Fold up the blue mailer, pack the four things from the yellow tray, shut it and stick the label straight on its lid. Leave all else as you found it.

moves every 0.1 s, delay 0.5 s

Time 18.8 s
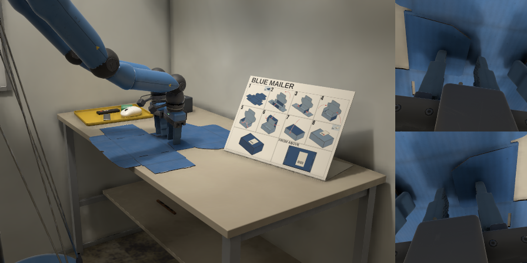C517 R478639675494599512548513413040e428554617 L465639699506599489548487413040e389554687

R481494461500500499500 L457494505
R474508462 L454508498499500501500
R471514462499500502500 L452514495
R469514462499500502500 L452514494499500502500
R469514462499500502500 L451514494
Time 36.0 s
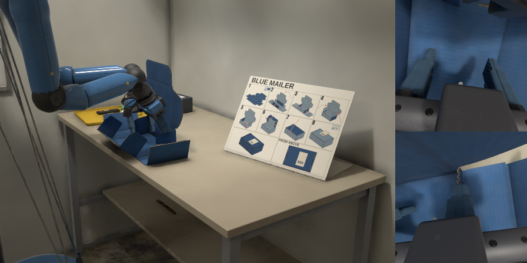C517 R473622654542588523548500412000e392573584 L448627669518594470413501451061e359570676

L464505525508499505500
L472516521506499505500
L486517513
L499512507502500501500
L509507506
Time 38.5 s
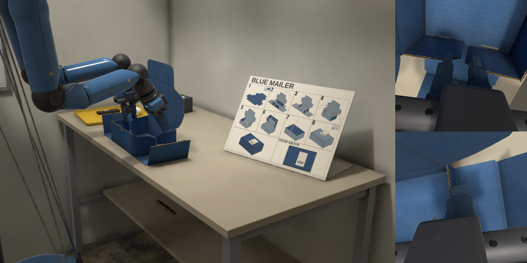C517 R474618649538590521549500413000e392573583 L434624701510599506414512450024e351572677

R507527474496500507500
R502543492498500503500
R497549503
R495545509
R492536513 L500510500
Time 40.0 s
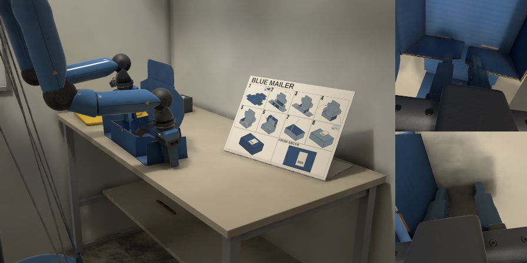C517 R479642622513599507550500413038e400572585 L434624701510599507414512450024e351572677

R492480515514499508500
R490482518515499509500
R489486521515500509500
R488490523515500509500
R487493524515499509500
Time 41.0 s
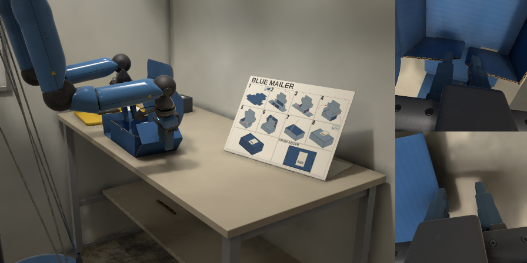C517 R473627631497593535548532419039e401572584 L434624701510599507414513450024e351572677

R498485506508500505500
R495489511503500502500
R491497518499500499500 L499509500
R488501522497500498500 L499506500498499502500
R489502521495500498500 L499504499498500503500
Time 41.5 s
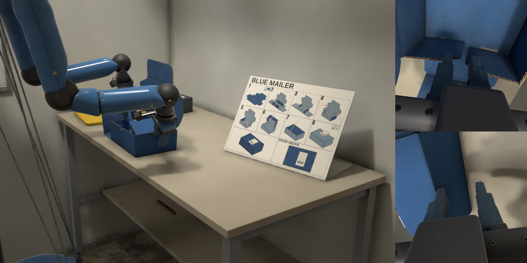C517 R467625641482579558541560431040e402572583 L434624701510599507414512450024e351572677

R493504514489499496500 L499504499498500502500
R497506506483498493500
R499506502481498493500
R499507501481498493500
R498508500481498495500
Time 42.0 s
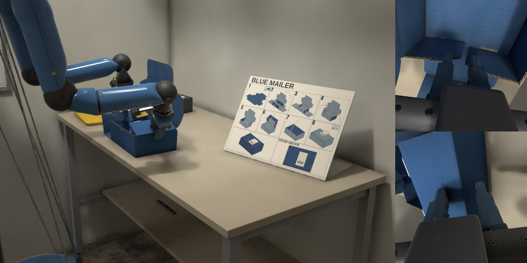C517 R463621648481576562539564434040e400572584 L434624701509599506414511450024e351572677

R495509499481498497500 L498504500
R491512496481498500500
R489514494481499503500
R487515493481499504500
R488514493483498504500
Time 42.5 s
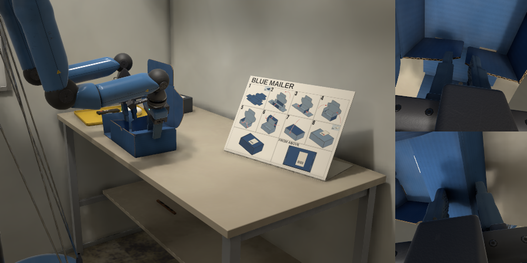C517 R461624652489592536547537420040e401572587 L434624701508600505414509450024e352571678

R493508496489499503500
hold
hold
R497502497496501503490
R494503494492502506490
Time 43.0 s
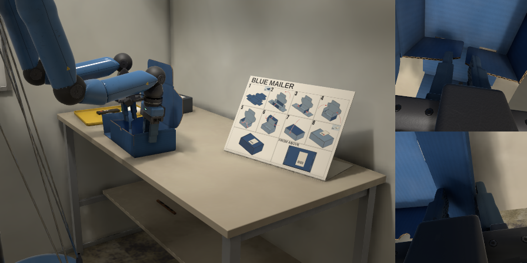C517 R456631649487599498550505414040e406569597 L434624701508600505414509450024e352571678

R496504492491502508481
R499506492490501508476
R501510492489501507500
R500515494489501505500
R499517496
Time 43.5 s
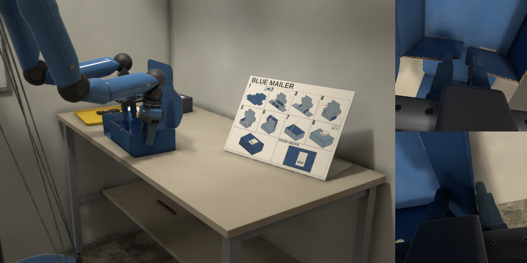C517 R454632648483598489550499413040e407569598 L434624701508600505414509450024e352571678

R499517498
R498517499498500500500 L500505500
R498517500
R498520500
R497521500
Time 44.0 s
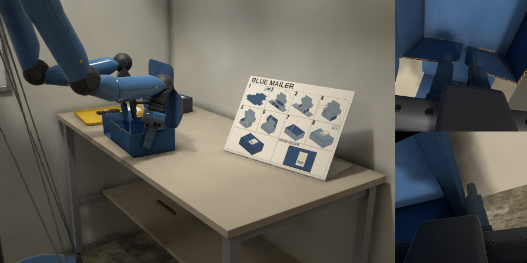C517 R454634644470592474548490413019e415564605 L434624701508600505414509450024e352571678

R496520499497501503497
hold
hold
hold
hold
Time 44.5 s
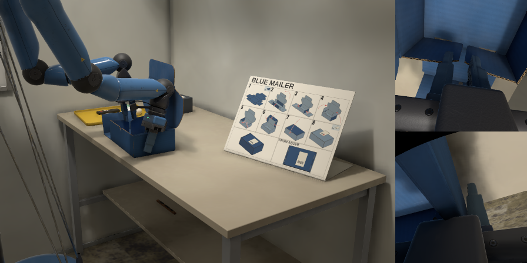C517 R454638644473593473548489413019e415564606 L433624701509600505414510450024e352571678

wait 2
L498492506499493501516
L494481512498486500500
L492484518498480499500
L490493522498476499500
L490498524498473498500
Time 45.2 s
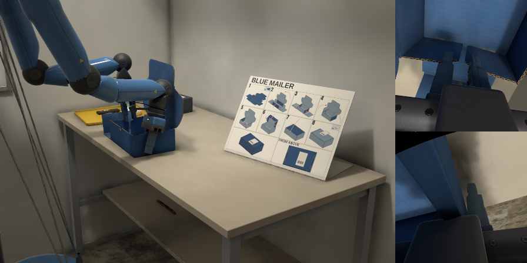C517 R455639644475593475549489413019e415564606 L433624701508600505414510450024e352571678

L490499524497473498500
L490499523497473498500
L490499523498474499500
L490499523498474499500
L490499524498473498500
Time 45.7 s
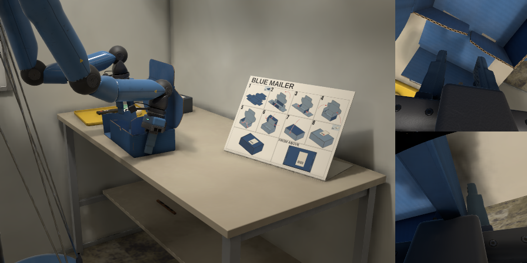C517 R455639644475593475548489413019e415565606 L427617710509599505440509421040e349572679

L490499524498473498500
L490499523497474498500
L490499523497474499500
L490500523498474499500
L491506522498475498500
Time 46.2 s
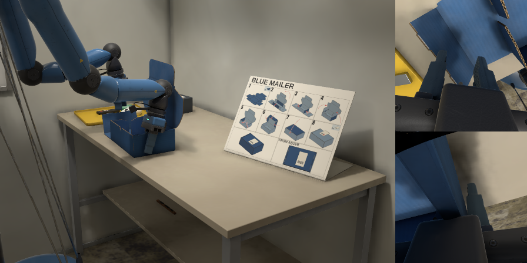C517 R455639644475593475548489413019e415564606 L421616720511599505482507402040e347572680

L492514520498477499500
L496530512499486500500
L501544504500494500500
L505549497
L507545493
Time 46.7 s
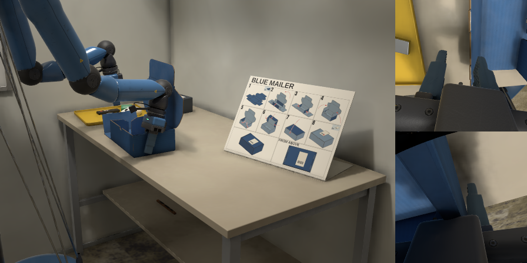C517 R455639644475593475548489413019e415564606 L414615732512599506532502405040e346572681

L509535489
L510524486
L507513491
hold
hold
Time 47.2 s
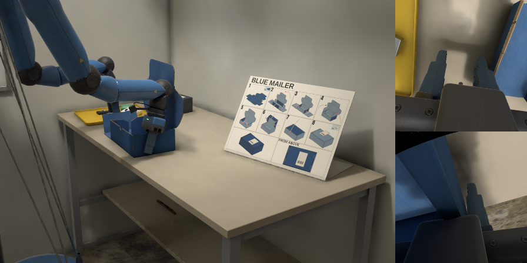C517 R455639644475593475548489413019e415565606 L413636734512599507549500413040e345572681

hold
L504503498
L506503495
L506503494
L506502494
L506499494
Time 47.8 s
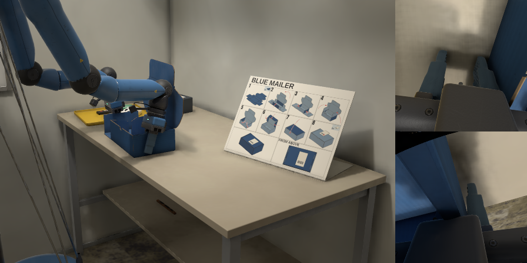C517 R455639644475593475548489413019e415564606 L415642730512599507549500413040e345572680

L505495495
L506489495496501498500
L507485493493500496500
L508483490489500494500
L511482487486501492500
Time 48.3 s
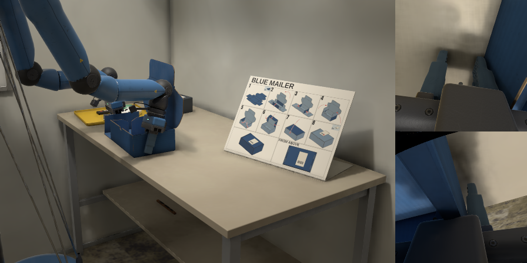C517 R455639644475593475548489413019e415564606 L416642729511599508550501413038e345572680

L513484483484501492500
L514487481484500492500
L514491479484500492500
L515495479485500492500
L514498480485500492500
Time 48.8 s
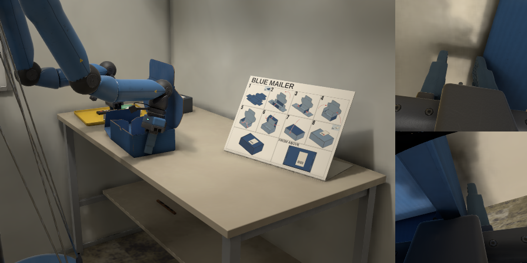C517 R455639644475593475548490413019e415564605 L417634727516599501549493413037e344572680

L513498483485500492500
L511498486485500492500
L509497490486500492500
L507492495488500493500
L505487497491500496500
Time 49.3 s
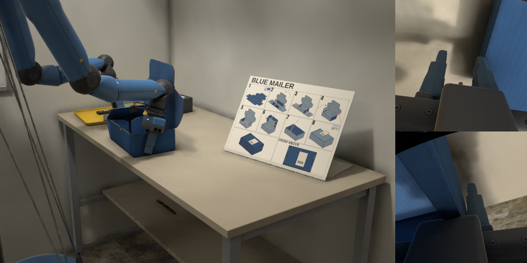C517 R455639644475593475548489413019e415564606 L422626717530592474545462419040e345572681

L508491491497500499500
L512499484502500501500
L514503481503500502500
L513503482504500503500
L509505489509501508500
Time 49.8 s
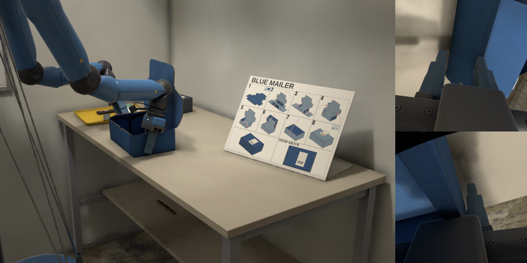C517 R455639644475593475548489413019e415564605 L427623710543577452538437432040e345572683

L505507497514501512500
L504508500515502513500
L503508500515502514500
L501510499514502514500
L498511498512502515500
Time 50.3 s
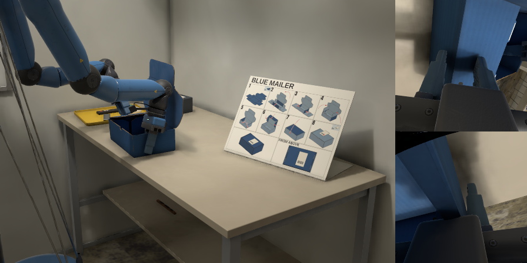C517 R455639644475593475548489413019e415564606 L432621701541579455539440430040e345572680

L494514496509502517500
L491515495507502518500
L490516494506502518500
L490515495505501517500
L494510497503501511500
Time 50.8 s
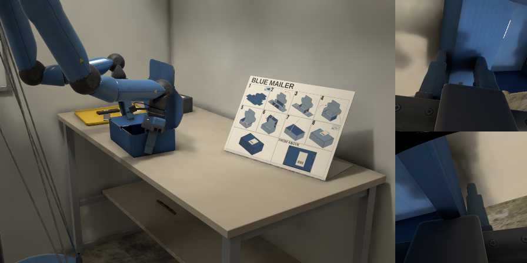C517 R455639644475593475548489413019e415564606 L432624699517596479547473416040e350572680

hold
hold
hold
L499503504499500506490
L496505505498500511490
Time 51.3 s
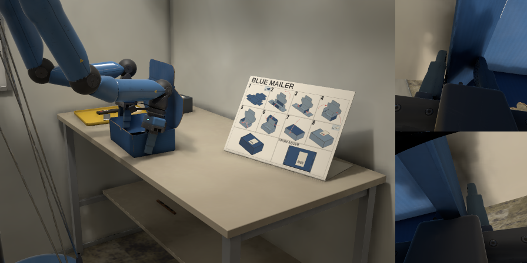C517 R455639644475593475548489413018e415565606 L426631696487599492549499413040e358570680

L496506507498500513481
L495507507499499513476
L494511508500499513500
L495516505501500512500
L496518503502500508500
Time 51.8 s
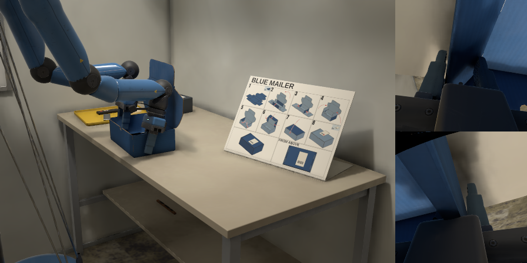C517 R455639644475593475548489413018e415564606 L425632696480598491549502413040e362569681

L498517502
L499518502
L500519502
L499520501
L499522501
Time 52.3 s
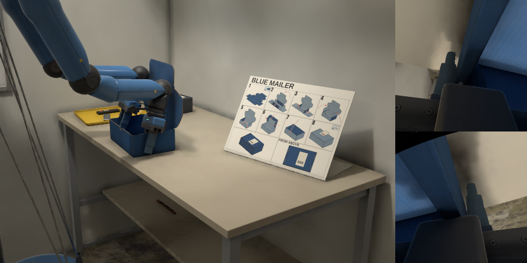C517 R455639644475594475548490413018e415564606 L423634699462592489548510413018e371565683

L498521500
hold
hold
hold
R495509497496501506518 L497510499497498506517
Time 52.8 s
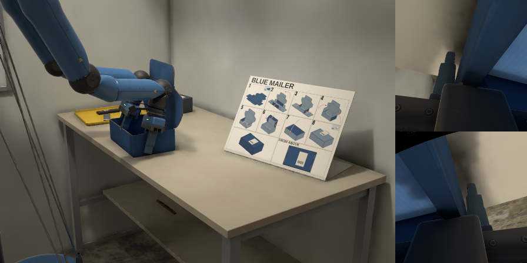C517 R455639644475594475548490413018e415564606 L423638699462592491548511413019e372564684

R495502497498500506500 L497503499496499505500
R496495497499501506500 L497496500496499504500
R497488498501501504500 L498488500496498501500
R499476499505501497500 L500477500499498495500
R501464501509500491500 L502466499502499489500
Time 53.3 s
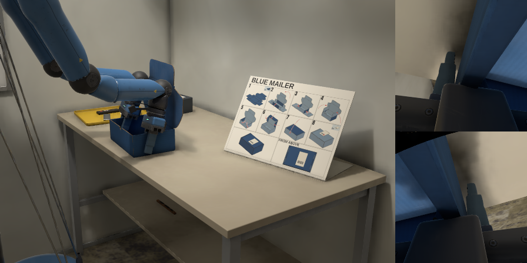C517 R455639644475594475548490413018e415564606 L423639699465593493548511413019e371565683

R501461501511499488500 L501463500504500486500
R501463498511499487540 L499464501505500485540
R497472484510500488540 L490472503505500485540
R494481469509500488530 L477479506506500485530
R491489459507500488500 L465486508507501486500
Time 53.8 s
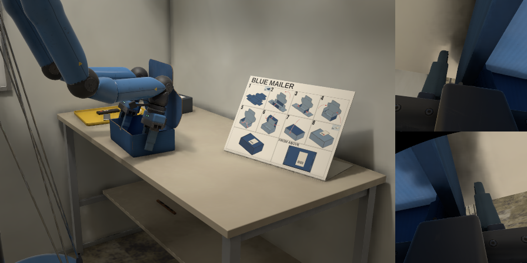C517 R454634644475595480548495413036e411567601 L424634700469594489548506412036e366568682

R489493454506500488500 L458491508507501488500
R488494452506500488500 L455494508507500488500
R489495455506500489500 L458495508507500489500
R493497473503500493500 L474497505504500493500
R498500492
